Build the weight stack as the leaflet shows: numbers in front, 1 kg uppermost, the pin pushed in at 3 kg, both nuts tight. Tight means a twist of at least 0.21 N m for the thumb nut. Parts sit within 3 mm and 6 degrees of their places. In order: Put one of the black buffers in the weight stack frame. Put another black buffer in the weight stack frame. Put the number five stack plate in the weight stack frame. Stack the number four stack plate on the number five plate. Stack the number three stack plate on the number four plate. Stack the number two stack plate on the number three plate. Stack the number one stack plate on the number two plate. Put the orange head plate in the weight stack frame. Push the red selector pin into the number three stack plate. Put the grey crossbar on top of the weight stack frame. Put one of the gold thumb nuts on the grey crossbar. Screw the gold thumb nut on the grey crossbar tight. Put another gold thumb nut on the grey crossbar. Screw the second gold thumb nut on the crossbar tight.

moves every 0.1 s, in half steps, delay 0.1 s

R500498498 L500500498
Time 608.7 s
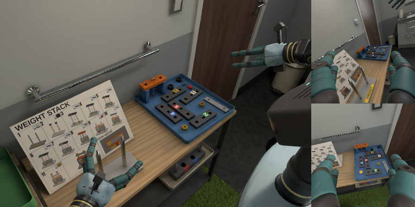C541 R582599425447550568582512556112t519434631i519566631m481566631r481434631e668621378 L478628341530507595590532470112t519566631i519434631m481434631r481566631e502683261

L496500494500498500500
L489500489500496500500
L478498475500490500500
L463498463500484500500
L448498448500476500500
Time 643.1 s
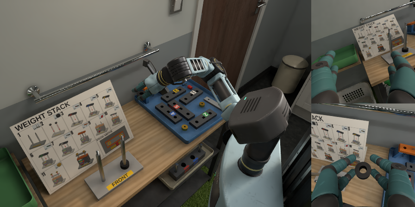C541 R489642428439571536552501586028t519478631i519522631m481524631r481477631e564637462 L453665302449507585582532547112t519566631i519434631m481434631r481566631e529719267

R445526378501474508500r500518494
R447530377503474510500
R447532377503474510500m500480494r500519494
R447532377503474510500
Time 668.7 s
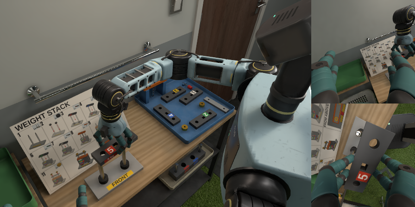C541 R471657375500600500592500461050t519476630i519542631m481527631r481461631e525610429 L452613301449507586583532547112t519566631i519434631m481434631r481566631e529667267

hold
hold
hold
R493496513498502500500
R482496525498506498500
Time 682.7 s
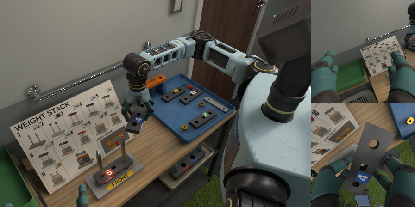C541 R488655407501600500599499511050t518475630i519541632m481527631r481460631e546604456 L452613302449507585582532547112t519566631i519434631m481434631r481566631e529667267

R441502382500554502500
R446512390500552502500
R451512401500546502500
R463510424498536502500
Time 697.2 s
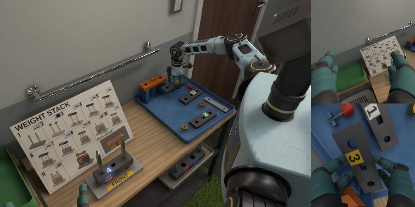C541 R534696515500600500528500404050t518460631i519526631m481540631r481474631e589611469 L453613302449507586582532547112t519566631i519434631m481434631r481566631e529667267

R502490496
hold
R504490494
R513490483
R524488464500496500500
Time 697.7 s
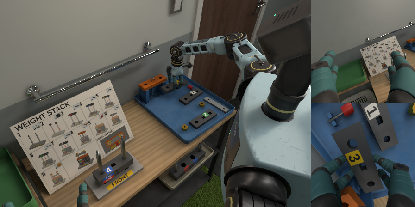C541 R534696515500600500528500404050t518460631i519526631m481540631r481474631e589611469 L453613302449507586582532547112t519566631i519434631m481434631r481566631e529667267

R533482433500488500500
R533474405500476500500
R518462384498460500500
R497452376498446500500
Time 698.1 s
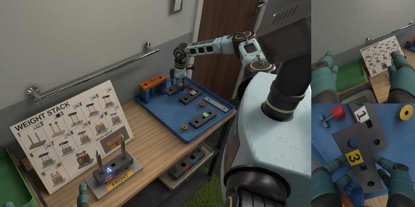C541 R538695506500600501533500406050t518460631i519526631m481540631r481474631e599609469 L453613302449507586583532547112t519566631i519434631m481434631r481566631e529667267

R473444374498434500500
R459440377498428500500i500461481
R451436379498424500500
R447436379498424500500
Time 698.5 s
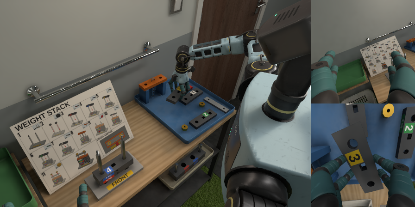C541 R536687485500600500564500423050t518460631i519526631m481540631r481474631e606607467 L452613302449507586582532547112t519566631i519434631m481434631r481566631e529667267

R447434379500424500500
R447436379500424500500
R447436379498424500500
R447436379498424500500
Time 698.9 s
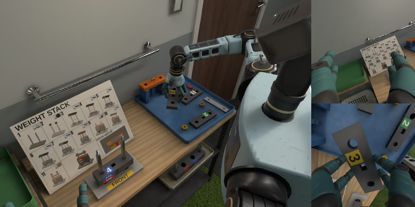C541 R527677466500600501591500458050t518460631i519526631m481540631r481474631e602607468 L452613302449507586582532547112t519566631i519434631m481434631r481566631e529667267

R447436379498424500500e422492510 Le500502500
R447436379500424500500
R447436381500424500500
R447436379500424500500
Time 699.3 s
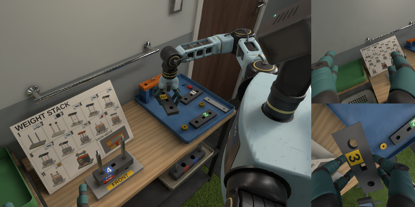C541 R518668446500600500600500501050t518460631i519526631m481540631r481474631e590606470 L452613302449507585582532547112t519566631i519434631m481434631r481566631e529667267

R447438379498424500500
R447440379498422500500e386482478
R443446382498420500500e386478470
R437454382500418502500e379480456
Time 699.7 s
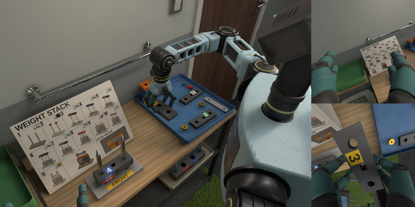C541 R509658426500600500589499545050t518460631i519526631m481540631r481474631e572604468 L452613302449507585582532547112t519566631i519434631m481434631r481566631e529667267

R432468385500418502500e380486446
R426480387498416502500e383488434
R420494389498416500500e388496426
R416502394498416502500e396500417
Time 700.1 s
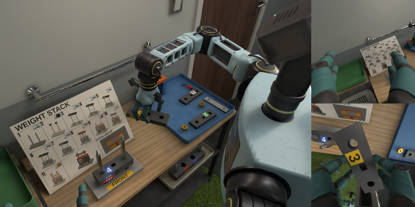C541 R497653406500600501557499582050t518460631i519526631m481540631r481474631e551601459 L452613302449507585582532547112t519566631i519434631m481434631r481566631e529667267

R415506398498416502500e406504412
R417510402498418502500e413506404
R423510409498424502500i499461481m499461488r499539480e429506409
R432508421498432504500
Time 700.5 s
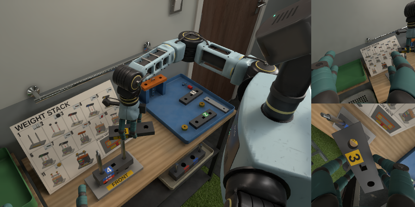C541 R482655388501600500511500599050t518460631i519526631m481540631r481474631e534601444 L452613301449507585582532547112t519566631i519434631m481434631r481566631e529667267

R450504439498448504500
R467500460500464504500
R485498481
R494494494
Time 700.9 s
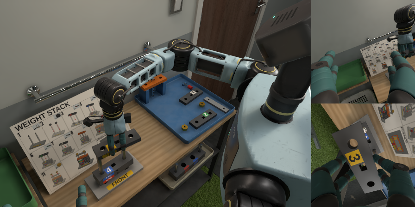C541 R472657376501600500477500597050t518460631i519526631m481540631r481474631e526602431 L452613301449507586583532547112t519566631i519434631m481434631r481566631e529667267

R500494500498498502500
hold
hold
hold
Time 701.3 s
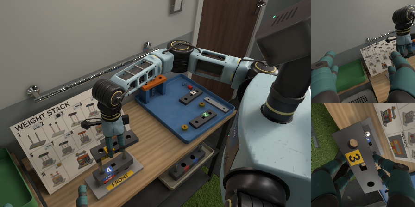C541 R471657375500600500473500596050t518460631i519526631m481540631r481474631e525602430 L452613301449507586583532547112t519566631i519434631m481434631r481566631e529667267

hold
hold
R504492504
R504492506
Ri499461481m499461488r499539481
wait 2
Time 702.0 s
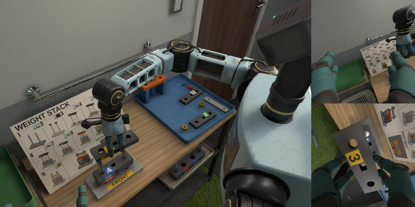C541 R471657376500600500473500596050t518460631i519526631m481540631r481474631e526602431 L452613301449507586583532547112t519566631i519434631m481434631r481566631e529667267

R495494512500496500500i499461481m499461488r499540480
R484498523500490500500
R472502536500486500500i499461481m499461488r499539480
R471506538500484500500i499461481m499461488r499539480
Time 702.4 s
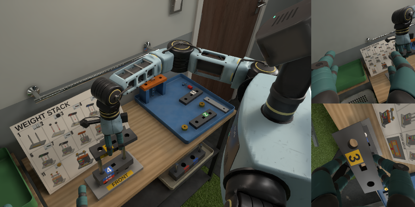C541 R469658378500600500470500595050t518460631i519526631m481540631r481474631e526603431 L452613301449507586583532547112t519566631i519434631m481434631r481566631e529667267

R478514530i499461481m499461488r499539480
R489524517i499461481m499461488r499540480
R498530506500498502500i499461481m499461488r499540480
R502534502i499461481m499461488r499539480
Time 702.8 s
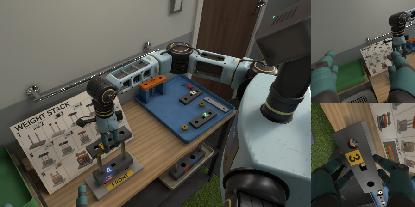C541 R465662383501600500465501594050t518460631i519526631m481540631r481474631e525604431 L452613301449507586583532547112t519566631i519434631m481434631r481566631e529667267

R504538502i499461481m499461488r499539480
R504546502i499461481m499461488r499539480
R504566502i499461481m499461488r499540480
R504584500i499461481m499461488r499540480
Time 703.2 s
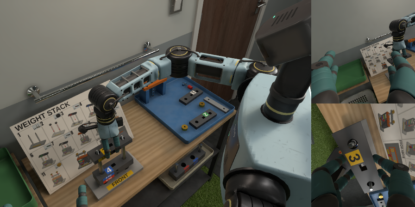C541 R465670383500600500464500593050t518460631i519526631m481540631r481474631e526608430 L452613301449507586583532547112t519566631i519434631m481434631r481566631e529667267

R504594500i499461481m499461488r499539480
R504592500i499461481m498461488r499539480
R504574500i499461482m498461488r499540480
R504552500i499461482m498461488r499540480
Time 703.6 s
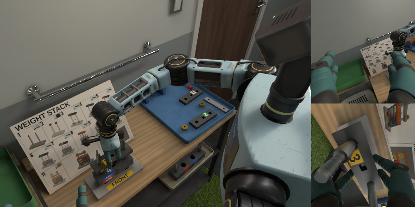C541 R465687383500600500464500593050t518460631i519526631m481540631r481474631e525615429 L452613301449507586583532547112t519566631i519434631m481434631r481566631e529667267

R504534500i499461481m498461488r499539480
R504524500i499461481m498461488r499540480
Ri499461481m498461488r499540480
Ri499461481m498461488r499540480
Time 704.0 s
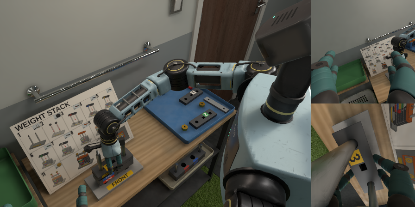C541 R465694383500600500464500593050t518460631i519526631m481540631r481474631e526620427 L452613301449507586583532547112t519566631i519434631m481434631r481566631e529667267

R502494502i499461481m498461488r499539480
Ri499461481m498461488r499539480
Ri498461481m498461488r499540480
Ri498461481m498461488r499540480
Rt500485500i500503500m500512500r500497500
Rt500479498i500511500m500515498r500489500
Rt500475496m500516498
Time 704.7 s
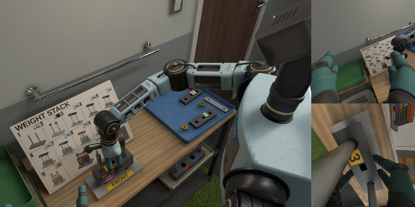C541 R465695383500600500464500593051t518459631i519526631m481540631r481473631e526620427 L452613301449507586583532547112t519566631i519434631m481434631r481566631e529667267

Rt500491498i500511499m500512498r500490499
R502506500t500505501i500501500m500502500r500499500
Rt500511502i500496500m500497501r500504500
Rt500509502m500495501
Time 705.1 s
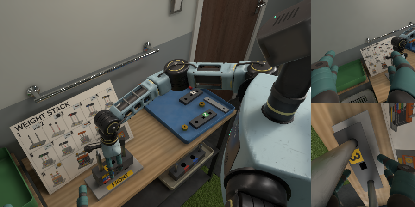C541 R465694383500600500464500593080t518441629i519537631m481555630r481463631e526620427 L452613301449507586583532547112t519566631i519434631m481434631r481566631e529667267

Ri500496500m500496501r500504500
hold
hold
R502478502
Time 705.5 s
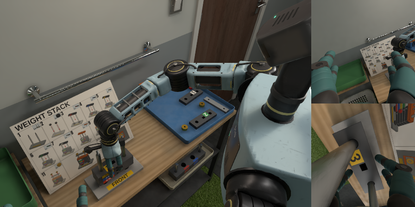C541 R465695383500600500464500593066t518450631i519532631m481550631r481468631e526620426 L452613301449507586583532547112t519566631i519434631m481434631r481566631e529667267

R502456502
R502420502
R504392502
R504370502
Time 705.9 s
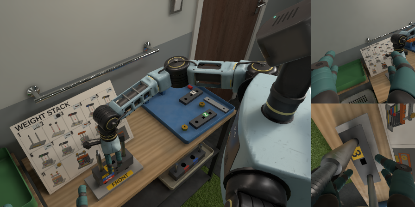C541 R465687383499600500464500593066t518450631i519532631m481550631r481468631e526617428 L452613301449507586583532547112t519566631i519434631m481434631r481566631e529667267

R506364502500502500500
R517374511500514502500
R534394522499530508500
R555430536497552514500
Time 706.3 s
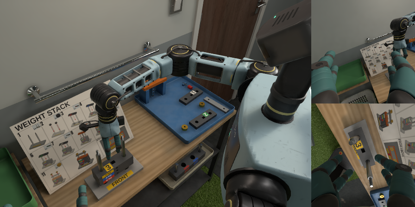C541 R466665383498600500468500595066t518450631i519532631m481550631r481468631e526607432 L452613301449507586583532547112t519566631i519434631m481434631r481566631e529667267

R572462547495570518500
R580486554493580521500
R584496556489584521500
R586504558487584519500
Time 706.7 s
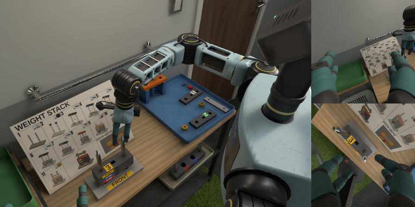C541 R477658391486599500507501600066t518450631i519532631m481550631r481469631e535603446 L452613301449507586583532547112t519566631i519434631m481434631r481566631e529667267

R586508560483584517500
R585516562481584511500
R583522564480586507500
R583530568480586499500e598512547
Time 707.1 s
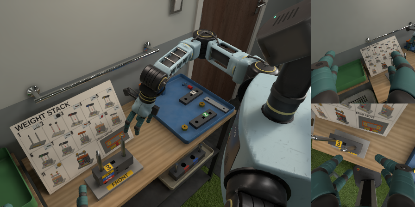C541 R491659401475597500553514584066t518450631i519532631m481550631r481469631e551605459 L452613301449507586583532547112t519566631i519434631m481434631r481566631e529667267

R581536570479586493500e597508539
R579544575481584485500
R575550575482584479500
R576554577484584477500
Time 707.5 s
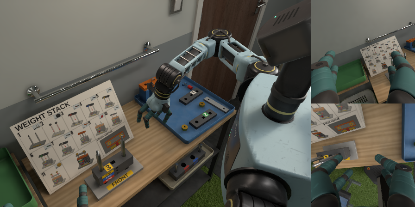C541 R504666413479598500587519546066t518450631i519532631m481550631r481469631e568607467 L453613301449507586583532547112t519566631i519434631m481434631r481566631e529667267

R576556579488584475500
R580558581490584477500
R586558580492584478500
R594556580495584482500
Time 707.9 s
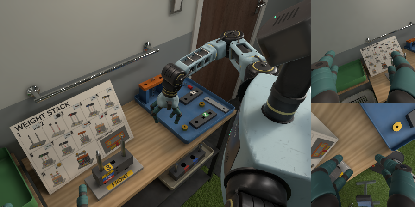C541 R517675427492600499600508498066t518450631i519532631m481550631r481469631e583609469 L452613302449507586583532547112t519566631i519434631m481434631r481566631e529667267

R600554581499582486500
R604552579499580492500
R608550579502576494500
R612548576500574498500
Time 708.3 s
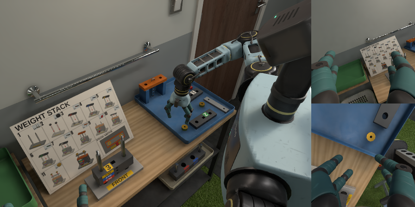C541 R534685441499600499587500451066t518450631i519532631m481550631r481469631e601609468 L453613302449507586583532547112t519566631i519434631m481434631r481566631e529667267

R612548576500572498500
R612548576500572500500
R612546574502570498500e579474456
R603542569502566498500e565480459
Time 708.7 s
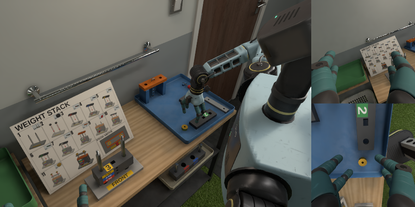C541 R553693454499600499558500419066t518450631i519532631m481550631r481469631e619603462 L453613302449507586583532547112t519566631i519434631m481434631r481566631e529667267

R593538562502558498500
R572530547502546500500
R550520533502532500500
R527510518
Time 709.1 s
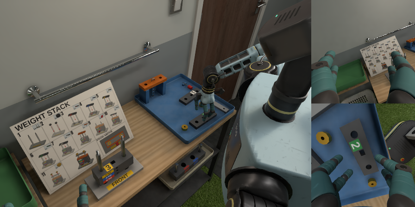C541 R568700464500600500529500404066t518450631i519532631m481550631r481469631e629600456 L453613302449507586582532547112t519566631i519434631m481434631r481566631e529667267

R513504507500508500500
hold
hold
hold
